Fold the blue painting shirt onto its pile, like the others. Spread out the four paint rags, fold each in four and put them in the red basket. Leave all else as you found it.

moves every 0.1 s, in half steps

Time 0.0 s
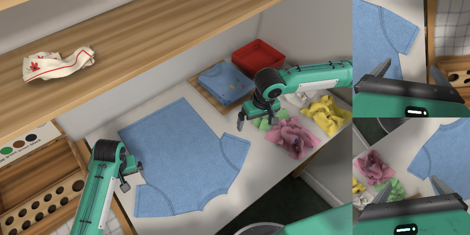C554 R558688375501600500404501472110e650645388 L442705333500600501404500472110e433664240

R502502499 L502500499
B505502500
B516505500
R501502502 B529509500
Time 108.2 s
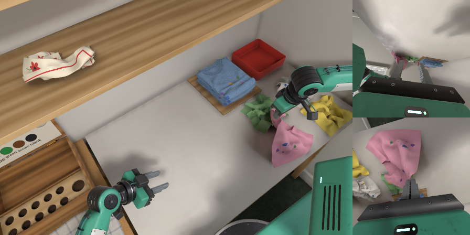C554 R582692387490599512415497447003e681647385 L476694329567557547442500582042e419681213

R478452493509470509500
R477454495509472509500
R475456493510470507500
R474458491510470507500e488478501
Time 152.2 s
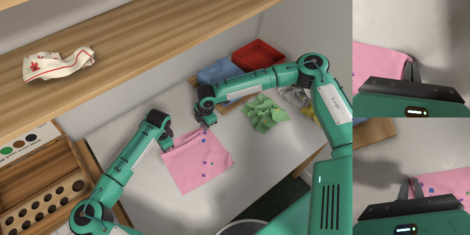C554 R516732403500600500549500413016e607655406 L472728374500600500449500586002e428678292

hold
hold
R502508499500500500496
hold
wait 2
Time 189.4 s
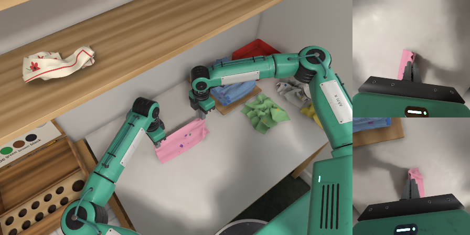C554 R513713404506599492556490418002e603647404 L467712371506599492444510582003e426671291

R483532524495500496500 L483532524493500497500
R483530524495500496500 L483530524493500497500
R485530523495500496500 L483530524495500496500
R484530526496500498500 L483530524496500498500
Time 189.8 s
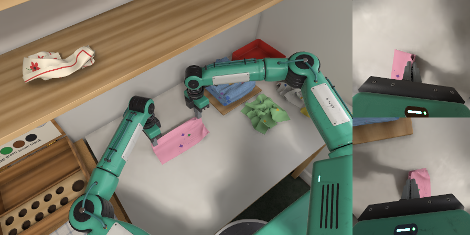C554 R509719409509599487556484419002e596652404 L463719377509599487444516582003e429674295

R483532524496500498500 L483530524496500498500
R484530526495500496500 L483528524495500496500
R484528526495500496500e456518490 L483528524495500496500
R483524524495500496500 L483526524495500496500
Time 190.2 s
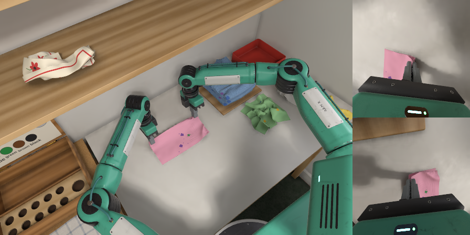C554 R505726415512598483556479419002e589657403 L459725383512598483445521581003e433676300

R485522523495500496500 L485522523496500498500
R488518518 L488516518496500498500
R492512513499500498500 L493512510
L495506503
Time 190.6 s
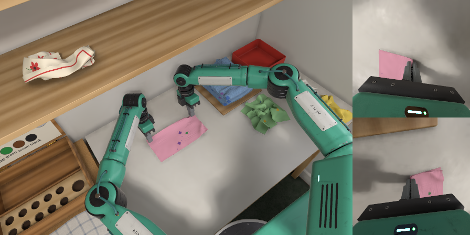C554 R502729419514597480555476420002e583661401 L456729387514597480445524580003e436678305

R500502500 L500502500
Le505494507
R502502499
hold
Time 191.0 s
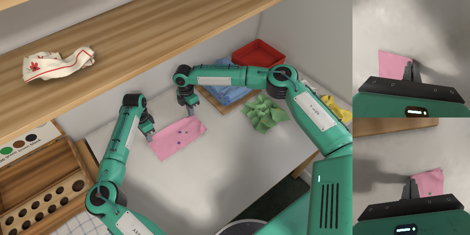C554 R502730419514597480555476420002e583661401 L456729387513597480445524580003e437677305

hold
R500500503500500500510 L498500501500500500510
R497500507501500502515 L495500506500500500514
R494500509 L494500509501500502500
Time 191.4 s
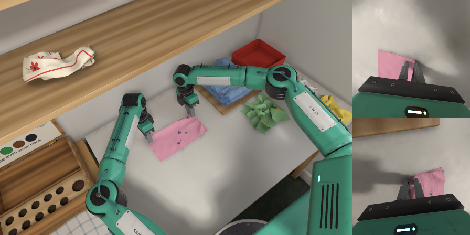C554 R502730420514597480555476420017e582662401 L455729388514597480445524580017e437677305

R493500510501500502513 L494500512502500503514
R494498509504500502500 L494498509504500502500
R497494507504502502507 L495494506504500502507
R498484501505508504500 L498486501506498501500
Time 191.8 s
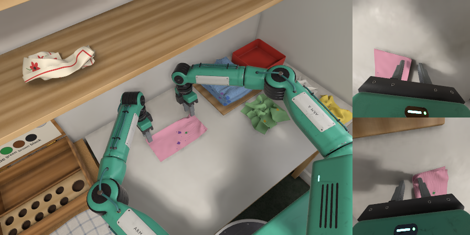C554 R500729423512598482555478419037e581662400 L453728390512598482445521581038e438677306

R498472497506514505503 L499474498509498499500
R500452490508520504500 L496452491513498498500
R501440484510526503500e518458502 L493434480515498497503e471470466
R499454481510530503500e514460500 L493440476515498497500
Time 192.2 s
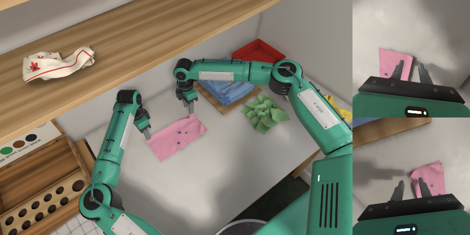C554 R500722422508599486546484413040e585655401 L453721389513599490444516581041e433673301

R497480478507530503500 L493456473514500495500
R495496476506530501500 L494470467511500492500
R493496476506530501504 L493474463510500493500
R492496471506530501500 L496476456511498495500
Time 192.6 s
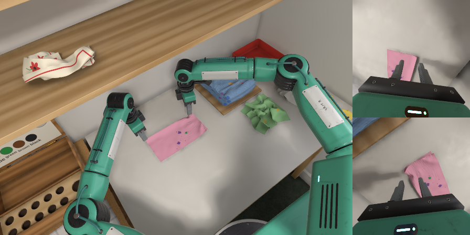C554 R498717417503600491522490403041e588651401 L451711382518598500444510582041e426671290

R492498469506530501504 L497476453513498494503
R491498467506530501500 L497478451511500492500
R488498469506530501500 L498482452511500492500
R488498469504530499500e486482490 L500484451511500492500
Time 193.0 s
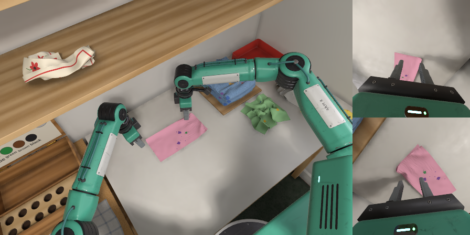C554 R496716410501600495500495400045e588648401 L450706372522597509444505583044e420673277

R489500471504530499503 L500484451513500494500
R490500473507530500500 L500484451511500495500
R492500474506530501500 L500484456510498493503
R491500477503530500500 L504486460509498491500
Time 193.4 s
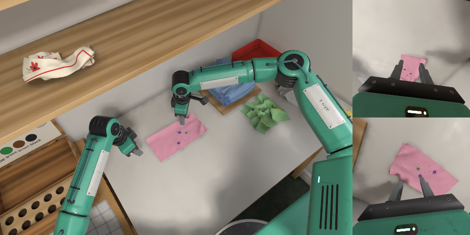C554 R493716404500600499478499403048e585645399 L449702362527595518443501582047e416674264

R492502481503530500500 L505486462509500491500e491498453
R493502480502530499500 L505486462507500490500
R493502480500530500503 L505486462506500491500
R492502481500530500500 L506488464506500491500
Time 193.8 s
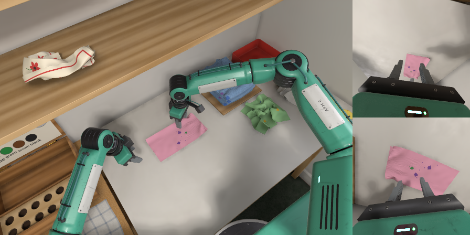C554 R491716400500600500456500410051e583644398 L450699354533591523443500582047e414674253

R493504483500532500500e486490490 L506488464506500491503
R493504483500532500500 L506488464507500490500
R493504483498530501500 L507488465507502490500
R493504483498530501500 L509490467506502491500
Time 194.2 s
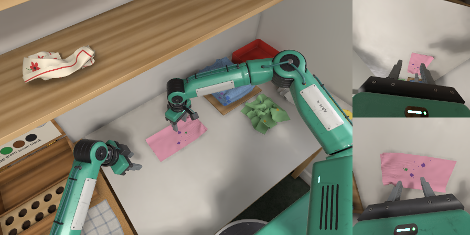C554 R489716397500600500437500423051e580642396 L450696346539588528443499582050e414675243

R494506485500530500500 L510490469506500491500
R495506486500530500500 L508490470506500491500
R494504487500526500500 L509494471506500491500
R496504491500520500500 L509496479504500492500
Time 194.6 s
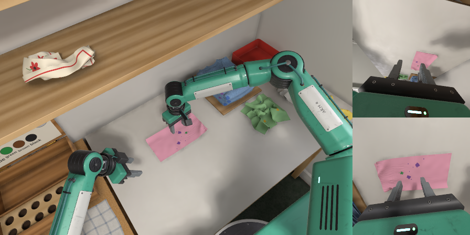C554 R487717394500600500422500438051e578642395 L452694340545583532443499582050e414676234

R498504494500514500500e490494493 L506498484
R500502497500508500500 L504500492500500497500
L503500498
R503500500
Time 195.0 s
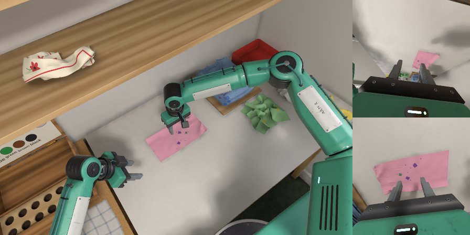C554 R486718393501600500417500444051e577641394 L452694338547582532443500582050e414676231

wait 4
L504500499
hold
L503500500
hold
hold
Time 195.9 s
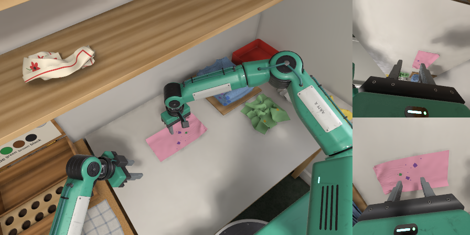C554 R486718393500600500418500443051e577641394 L452694338547582532443500582050e414676232

R503506500
R501512502
R501520502
R500526500
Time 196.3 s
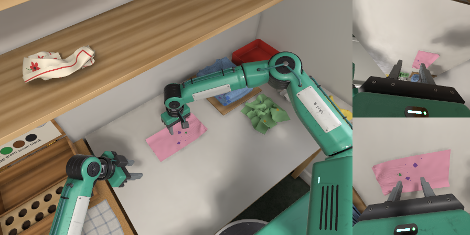C554 R486720393500600500418500443051e577642395 L452694338547582532443500582050e414676232

R500530500
R500530500
R500530500
R501532502
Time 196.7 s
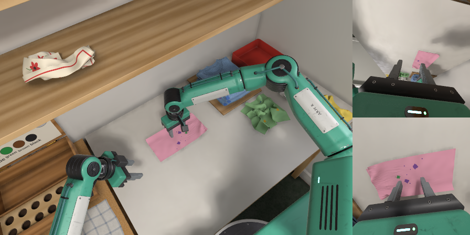C554 R485725394500600500418500443051e576646395 L452694338547582532443500582050e414676232

R503530500
R502526499
R502522499e493506497
R502516499
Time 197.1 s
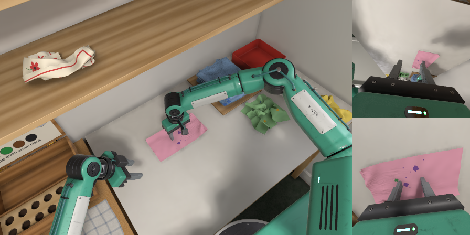C554 R485732394501600500418500443051e575649395 L452694338547582532443500582050e414676232

R502508499
hold
R502506499500500500496 L503502500
hold
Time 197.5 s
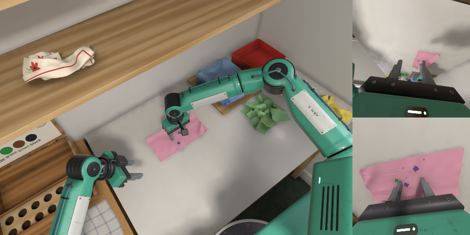C554 R485732394501600500418501443047e574649395 L452694338547582532443500582050e414676232

hold
R504506499
R504506499498500501494
hold
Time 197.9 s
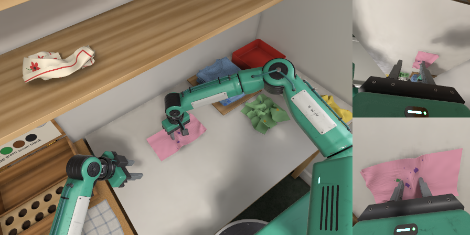C554 R485732394500600500418500443041e575649395 L452694338547582532443500582050e414676232

hold
R502506499500500500495
hold
hold
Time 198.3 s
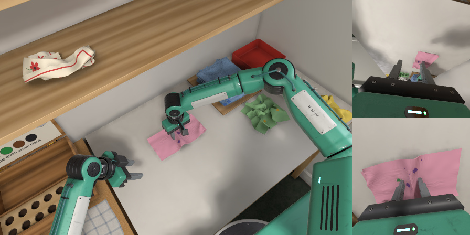C554 R485732394500600500418500443037e575649395 L452694338547582532443500582050e414676232

R503506498500500500494
hold
hold
R502506499498500501494
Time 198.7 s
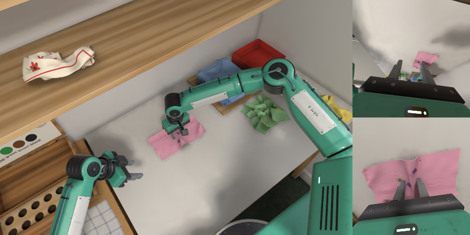C554 R485732394500600500418501443026e575648395 L452694338547582532443500582050e414676232

hold
hold
R503506498500500500494
hold
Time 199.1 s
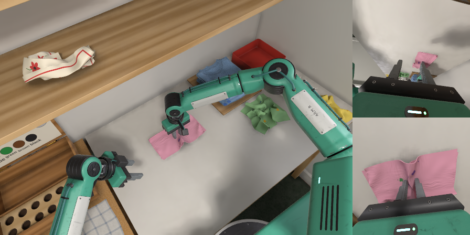C554 R485732394500600500417500444021e575649395 L452694338547582532443500582050e414676232

hold
R503506498500500500494
hold
R502506499500500500492
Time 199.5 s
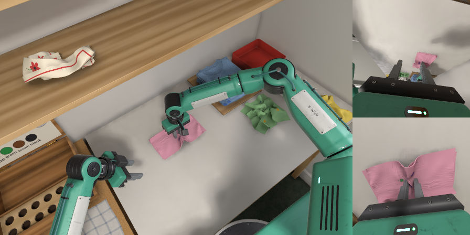C554 R485732394500600500417500444008e575649395 L452694338547582532443500582050e414676232

R502506499500500500492
hold
R504506499
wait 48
R503504498
hold
R503502498
hold
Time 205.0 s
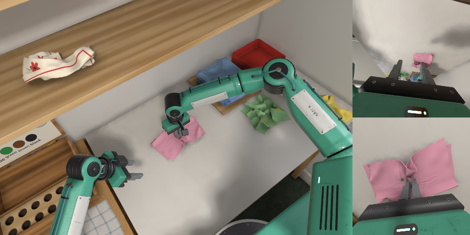C554 R485732394500600500417500444006e575648395 L452694338547582532443500582050e414676232

R503502500500500500495
hold
hold
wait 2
R503494498
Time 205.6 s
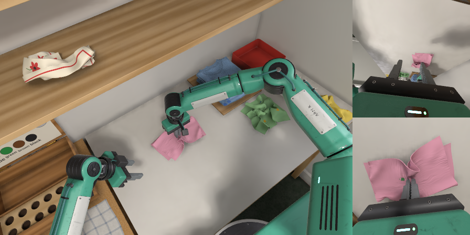C554 R485732394500600500417500444002e575649395 L452694338547582532443500582050e414676232

R503484498
R502470499
R503460498
R503454498
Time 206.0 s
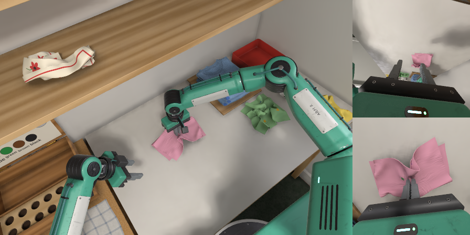C554 R485726394500600500417500444002e576646395 L452694338547582532443500582050e414676232

R505454497e504474495
R505454497e503472493
R505452497e505472494
R507452495500496500500e507476495
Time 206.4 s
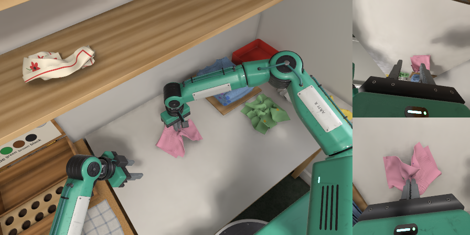C554 R486716393500600500417500444002e577640394 L452694338547582532443500582050e414676232

R509452496500494500500e509478496
R515454497500492500500e513478498
R518456497500492500500e516478498
R518458497498494501500e516478498
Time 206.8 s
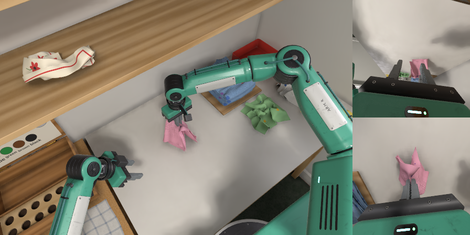C554 R488706392500600500421500439002e581635394 L452694338547582532443500582050e414676232

R518462497500494500500
R516468498
R512480496500496500500
R508490497
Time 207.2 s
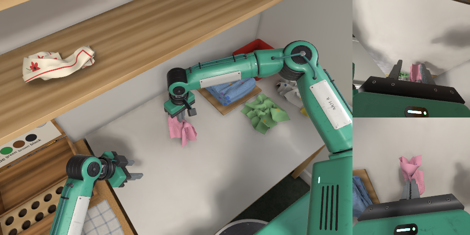C554 R491699392500600500423500437002e584631394 L452694338547582532443500582050e414676232

hold
hold
hold
hold
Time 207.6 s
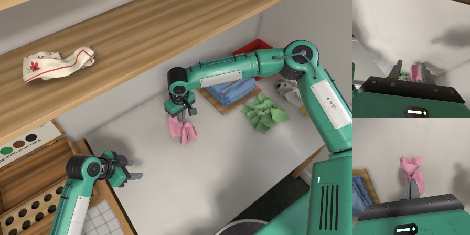C554 R491698392500600500423500436002e584631394 L452694338547582532443500582050e414676232

hold
hold
hold
hold
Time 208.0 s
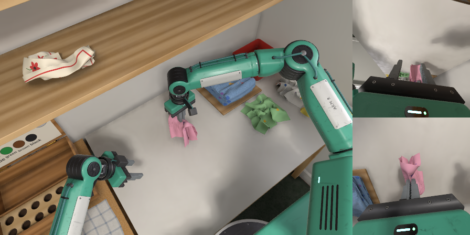C554 R491699392500600500423500436002e584631394 L452694338547582532443500582050e414676232

hold
hold
hold
hold
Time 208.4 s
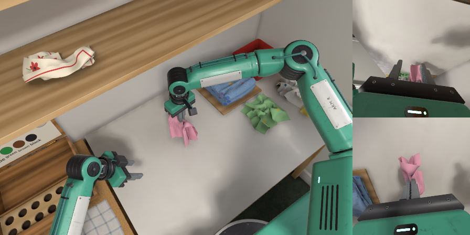C554 R491699392500600500423500436002e584631394 L452694338547582532443500582050e414676232

hold
hold
hold
hold
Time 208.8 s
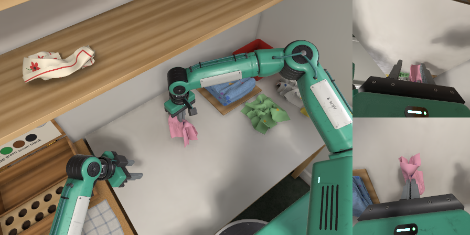C554 R491699392500600500423500436002e584631394 L452694338547582532443500582050e414676232

hold
hold
hold
hold
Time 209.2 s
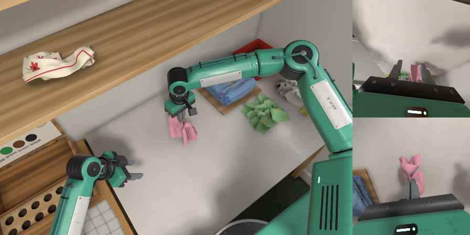C554 R491699392500600500423500436002e584631394 L452694338547582532443500582050e414676232

hold
hold
hold
hold
hold
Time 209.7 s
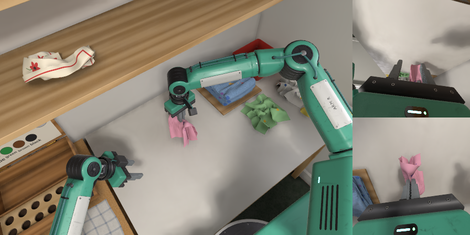C554 R491699392500600500423500436002e584631394 L452694338547582532443500582050e414676232

R517496500501504502500
R536490502502508503500
R555482505503514505500
R569476505503518505500
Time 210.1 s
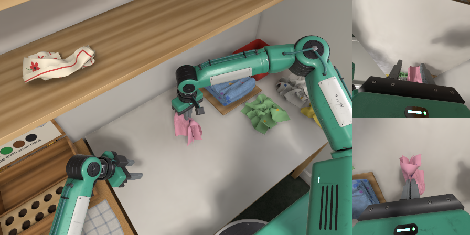C554 R499696393498600502418499443002e592629395 L452694338547582532443500582050e414676232

R579474508506520505500e579466505
R583474510506522505500
R584476512506522505500
R584478514505522507500
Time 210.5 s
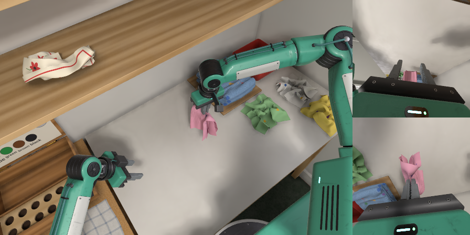C554 R516690395494599508410498456002e610623396 L452694338547582532443500582050e414676232

R581480521505522507500e585486496
R579482525506522505500e583486493
R578484531506524505500e579494493
R574486536506524505500e577500492
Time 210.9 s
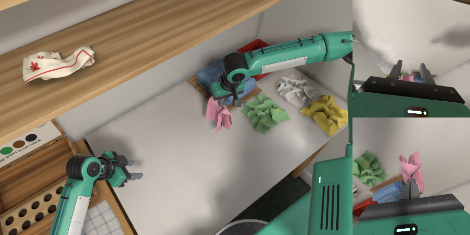C554 R531686400491599513405495470002e629620395 L452694338547582532443500582050e414676232

R573490541505524507500e575506491
R571490545506526508500e575510489
R572492547507526507500e572512488
R573492548507526507500e571516486
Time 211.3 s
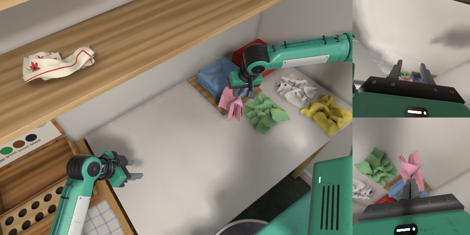C554 R548684411488597520401490490002e646623393 L453694338547582532443500582050e414676232

R573492548506526508500e570518485
R575492547506526508500e569522483
R575494547507526507500e565522481
R575494550507526507500e561526482
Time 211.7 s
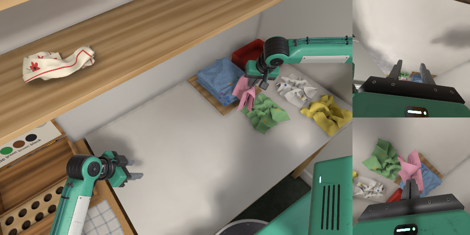C554 R564682422487595527402484508002e662627389 L453694338547582532443500582050e414676232

R573494551507526507500e558526481
R572496550507526507500e552526480
R571496548506526508500e549528480
R570496546506524508500e545530480
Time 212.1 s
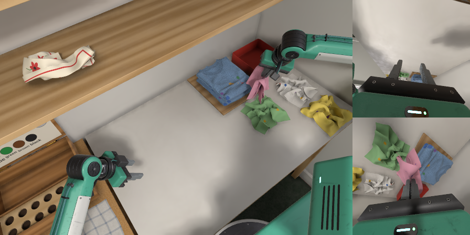C554 R579681433487593533406477526002e674634385 L453694338547582532443500582050e414676232

R567498550507524510500e543532482
R564500553508524511500e540544487
R561500562509524513500e535548490
R559500573509524516500
